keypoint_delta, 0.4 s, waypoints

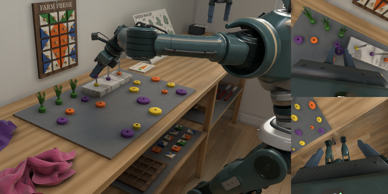R 341 223 1355, 0 100 0, 74 0 67, 110. L -175 427 1120, -54 82 19, 33 0 95, 27. Base. Camera 1366, 3 42 91, 100 -6 0

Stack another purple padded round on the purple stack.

R500500500 L531460659491499474508499525 B500500500
